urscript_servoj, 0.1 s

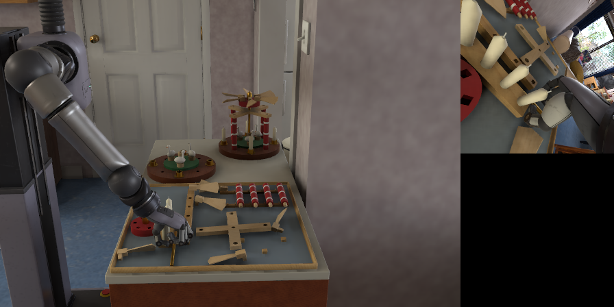R joints 148 74 -21 94 8 -2 -85, 404 -459 13, 0 -1 -100, 100 1 0, 9, tips 14 24 90, 15 54 91, 5 36 62, -8 34 56. Torso joints 815. Base. Camera 503 -1403 598, 3 94 -35, 100 -4 -1
servoj([2.5787, 1.2981, -0.3597, 1.6331, 0.1475, -0.0317, -1.4787])
rq_move(227)
set_thumb([0.014, 0.024, 0.090])
set_index([0.015, 0.054, 0.091])
set_middle([0.005, 0.036, 0.062])
set_ring([-0.008, 0.034, 0.056])
set_torso([0.815])
set_base([0.000, 0.000, 0.0000])

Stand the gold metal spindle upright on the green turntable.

servoj([2.5547, 1.3103, -0.3352, 1.6259, 0.1415, -0.0280, -1.4823])
set_thumb([0.014, 0.024, 0.089])
set_index([0.015, 0.055, 0.091])
set_middle([0.005, 0.037, 0.063])
